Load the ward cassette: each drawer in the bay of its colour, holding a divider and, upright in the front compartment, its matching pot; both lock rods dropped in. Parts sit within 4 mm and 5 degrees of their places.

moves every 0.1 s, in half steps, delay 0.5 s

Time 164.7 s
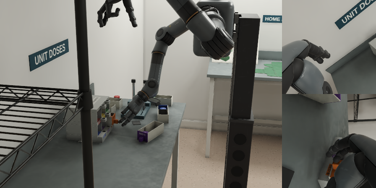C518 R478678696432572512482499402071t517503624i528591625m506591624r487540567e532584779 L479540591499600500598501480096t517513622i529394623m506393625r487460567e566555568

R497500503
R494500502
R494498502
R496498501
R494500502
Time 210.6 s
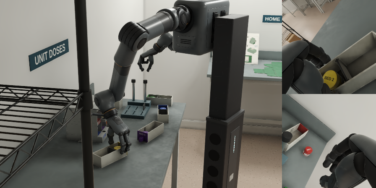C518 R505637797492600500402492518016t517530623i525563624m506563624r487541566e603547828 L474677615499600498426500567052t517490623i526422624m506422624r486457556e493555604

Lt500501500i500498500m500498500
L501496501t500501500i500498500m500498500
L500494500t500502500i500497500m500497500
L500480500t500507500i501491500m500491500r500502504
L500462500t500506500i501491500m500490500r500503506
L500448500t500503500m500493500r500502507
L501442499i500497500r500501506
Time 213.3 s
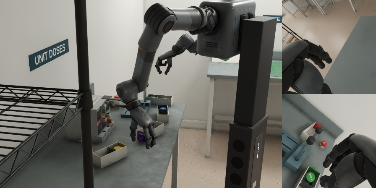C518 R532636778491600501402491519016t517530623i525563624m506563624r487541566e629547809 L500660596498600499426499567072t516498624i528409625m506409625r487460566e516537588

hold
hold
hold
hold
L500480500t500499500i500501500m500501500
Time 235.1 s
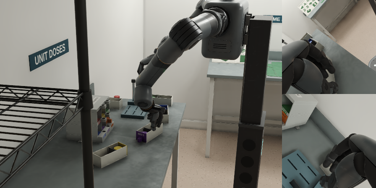C518 R504637750492600497401492487016t517530623i525563624m506563624r487541566e592547810 L516661634498599516462513409017t516470623i525437625m506437624r487459567e538547568

B500500567
B500500561
B500500553
R500500502 B500500543
B500500532
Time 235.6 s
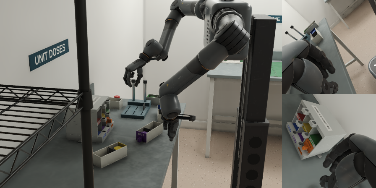C518 R488637716493600495409492459016t517530623i525563624m506563624r487541566e554547799 L533661609493599514490514401017t516470623i525437625m506437624r487459567e574547553

L498498502 B500500521
R500500504 B500500510
hold
hold
L500500502
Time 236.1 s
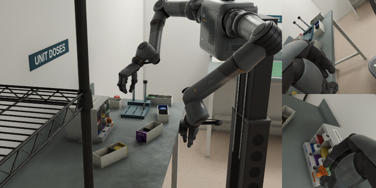C518 R483637692494600494419492442016t517530623i525563624m506563624r487541566e529547785 L549661595490599513510514401017t517470623i525437625m506437624r487459567e602547549

hold
hold
R498480500 L483494504500496500500t500501500i500499500m500498500
R492460501502502498500 L463490510498490498500t500507500i501493500m500493500
R477440506502504498500 L440492518496484498500t500512500i501488500m500487500
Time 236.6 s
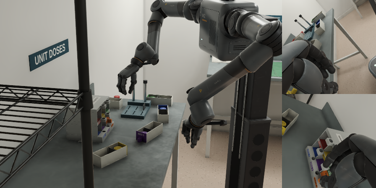C518 R483637689495600494421492439016t517530623i525563624m506563624r487541566e525547782 L551661594490599512513513402017t517470623i525437625m506437624r487459567e607547548

R467428511502504498500 L421496524496480498500t500516500i502484500m500484500
R463420527504504496500 L405498529496478498500t500518500i502483500m500483500
R465420547504506496500 L399500530494476497500t500517500i502484500m500484500
R469432571504506496500 L396498532494474495500
R473448588504506496500 L394498532496472496500e437530508
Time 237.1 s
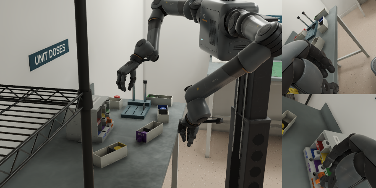C518 R482633689495600494420493440016t517530623i525563624m506563624r487541566e526544783 L547660595490599511516513402020t516471623i525435625m506435624r487459567e606548548

R471468590504506496500 L394498532496472498500
R468486581504504496500 L395498530496474498500
R470502561502504496500 L393500530496474496500
R478510538 L393502528496472496500
R488508519 L393506528496472496500
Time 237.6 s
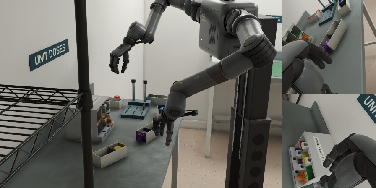C518 R472612701498600498417497444016t517530623i525563624m506563624r487541566e534529787 L519659603492600505539508408070t516496624i527410625m506410624r487459567e595557549

R495502506502500500500 L399512526496474496500
L417528522496476496500
L440542516498480498500
R502500500 L467546509498486500500
L488542501498492500500
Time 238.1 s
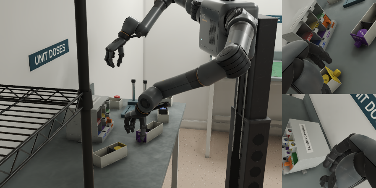C518 R466611718500600500415500447016t517530623i525563624m506563624r487541566e543525791 L491659612496600501561503421072t516498624i528410625m506409624r487459567e577567555

L500528496
hold
hold
hold
L500516500
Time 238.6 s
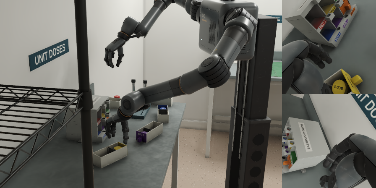C518 R465611718500600501415500447016t517530623i525563624m506563624r487541566e543525791 L474666617499600499573500432072t516498624i528409625m506409624r487459567e564579566

L502530500
L504536500502500500500
L502532498
L502522498
hold
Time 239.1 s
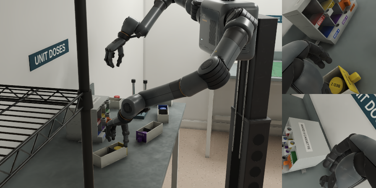C518 R466611718500600501415500447016t517530623i525563624m506563624r487541566e543525791 L474670616499600498574500433072t516498624i528409625m506409624r487459567e564581567

L500500500
hold
Lt500497500i500502500m500503500
Lt500495500i500504500m500505500
Lt500495500m500505500
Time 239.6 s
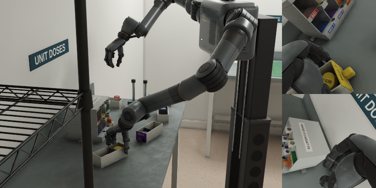C518 R466611718500600501415500447016t517530623i525563624m506563624r487541566e543525791 L475678616499600499574500433072t516498624i528409625m506409624r487459567e563584570

Lt500495500i500504500m500505500
Lt500495500i500504500m500505500
Lt500495500i500504500m500505500
Lt500496500i500504500m500505500
Lt500501500i500505500m500500501
Lm500499500
Lt501495500i500501500m500502500
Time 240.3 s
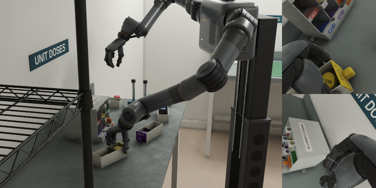C518 R466611718500600501415500447016t517530623i525563624m506563624r487541566e543525791 L475678616499600499574500433061t516492624i527414625m506415624r487459567e563584570

Lt501484499i500504500m500507499r500500498
Lt502475497i499509499m500511498r500500497
Lt502475496i499511498m500512497
L500498500t502475496i499513498m500513497r500500497
L500492500r500500497
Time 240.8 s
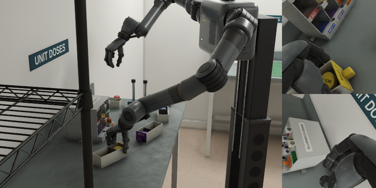C518 R466611718500600501415500447016t517530623i525563624m506563624r487541566e543525791 L475678616499600499574500433057t516491624i527419625m506417625r487459567e563584570

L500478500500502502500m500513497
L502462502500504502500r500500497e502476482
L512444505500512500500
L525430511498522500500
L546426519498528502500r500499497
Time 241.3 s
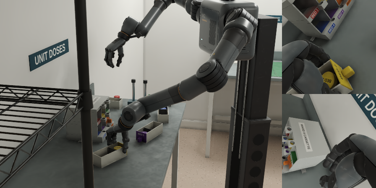C518 R466611718500600501415500447016t517530623i525563624m506563624r487541566e543525791 L475677616499600499574500433052t517488624i527419624m506419624r487459563e563584570

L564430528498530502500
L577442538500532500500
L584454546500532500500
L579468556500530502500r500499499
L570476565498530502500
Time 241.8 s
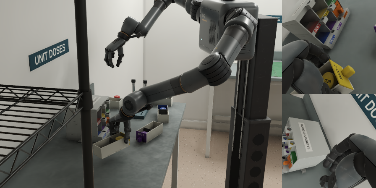C518 R466611718500600501415500447016t517530623i525563624m506563624r487541566e543525791 L478664618498600498566500425052t517488624i527419624m506419624r487459559e564577565

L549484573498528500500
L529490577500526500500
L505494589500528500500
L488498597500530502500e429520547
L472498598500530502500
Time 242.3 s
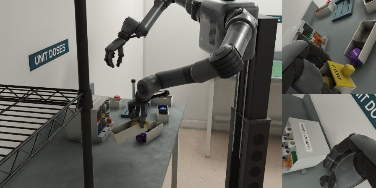C518 R466611718500600501415500447016t517530623i525563624m506563624r487541566e543525791 L496652628495600498545501410052t517488624i527419624m506419624r487458557e572568557

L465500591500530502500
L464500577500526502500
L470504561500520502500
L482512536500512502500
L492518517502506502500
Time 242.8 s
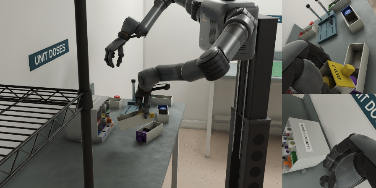C518 R466611718500600501415500447016t517530623i525563624m506563624r487541566e543525791 L501650653494600499517500401052t517488624i527419624m506419624r486457556e562572563

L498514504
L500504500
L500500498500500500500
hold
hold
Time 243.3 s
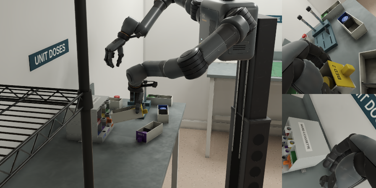C518 R466611719500600501415500447016t517530623i525563624m506563624r487541566e543525791 L494652669493600499498499400052t517488624i527419624m506419624r486457556e547576579

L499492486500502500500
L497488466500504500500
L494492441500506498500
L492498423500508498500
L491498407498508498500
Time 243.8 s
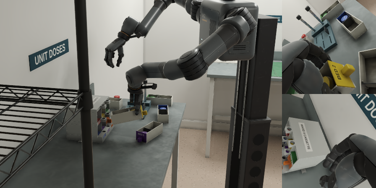C518 R466611718500600501415500447016t517530623i525563624m506563624r487541566e543525791 L494653669493600500497500400052t517488624i527419624m506419624r486457556e547577580

L490500399498510496500
L488500396500510496500
L488500394500510496500e518484476
L490508397498510496500e512486483
L489518403498510496500
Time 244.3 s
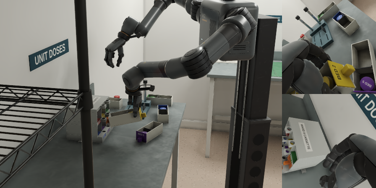C518 R466611718500600501415500447016t517530623i525563624m506563624r487541566e543525791 L492652658493600501493500400052t517488624i527419624m506419624r486457556e550574575

L493534425498508496500
L495546447498508498500
L497546474
L499538490498502500500
L500520500t501475496
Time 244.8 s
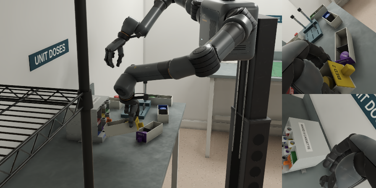C518 R466611718500600501415500447016t517530623i525563624m506563624r487541566e543525791 L489653628497600501483500401052t517488624i527419624m506419624r486457556e555570567

L500506500
hold
hold
L502510500t502477496i499511499m500512498
L502520500502498500500t502481497i500509499m500510498
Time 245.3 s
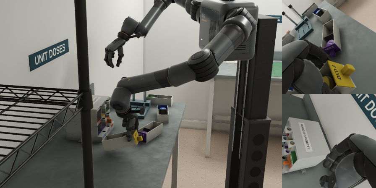C518 R466611718500600501415500447016t517530623i525563624m506563624r487541566e543525791 L489663618499600500479500402052t517488624i527419624m506419624r486457556e555575570

L504524500t501484498i500508500m500509499
L506524499502498500500t501485499i500507500m500508499
L510524499t501487499i500506500
L512524497m500507499
L514524497t502488499i500505500
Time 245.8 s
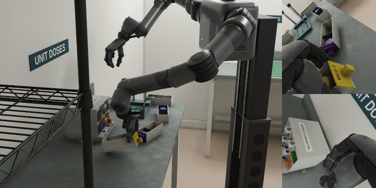C518 R466611718500600501415500447016t517530623i525563624m506563624r487541566e543525791 L489665618499600500479500402052t516488624i527419624m506419625r486457556e555576571

L512526497m500506499e500506504
L508524499t502489499
L506522499t501489499
L506514499
hold
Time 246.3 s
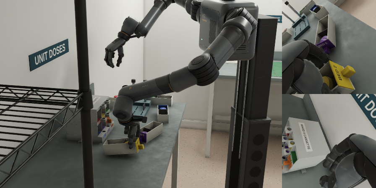C518 R466611718500600501415500447016t517530623i525563624m506563624r487541566e543525791 L491672617499600501480501402053t516489624i527419625m506419625r486457556e556579573

hold
hold
L500500500t500495500i500502500m500503500
Lt501500500i500501500m500501500
L500498500t500501500i500499500m500499500
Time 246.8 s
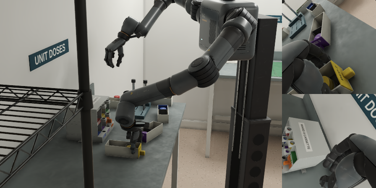C518 R466611718500600501415500447016t517530623i525563624m506563624r487541566e543525791 L493677617499600501480501402054t516489624i527419625m506419625r486457556e556581574

Lt500501500i500498500m500498500
L500496500t500502500i500497500m500497500
L500494500t500502500i500497500m500497500
L500482500t500507500i501493500m500492500r500501504
L500468500t500506500r500501505
L500460500r500500506
L500462500r500501506
L502474500501500506500r500501505
L502486500503498514500
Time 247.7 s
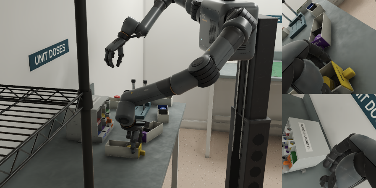C518 R466611718500600501415500447016t517530623i525563624m506563624r487541566e543525791 L493676617499600501480501402061t516492624i527415625m506415625r486457556e556581573

L502494500504498520500t501500500r500501502
L500496502504498524500
L502504502504498524500e526494480
L504510500502500520500
L502514500501500512500
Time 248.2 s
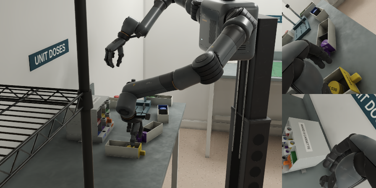C518 R466611718500600501415500447016t517530623i525563624m506563624r487541566e543525791 L493667617495600501480501402072t516498624i528410625m506409625r487459565e558577569

L500516500501500506500
L500512500
hold
L500500500
hold
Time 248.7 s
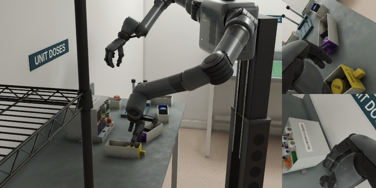C518 R466611718500600501415500447016t517530623i525563624m506563624r487541566e543525791 L493668617476597504481499402072t517498624i528410625m506409625r487460567e566576563

L500500500500500502500t500503500i500496500m500496500
L494496495504500504500t500509500i501490500m500491500
L489492487507502509500t500512499m500487500
L482492478511504513500i501494500
L477496470512504517500i500495499
L469500463514504519500
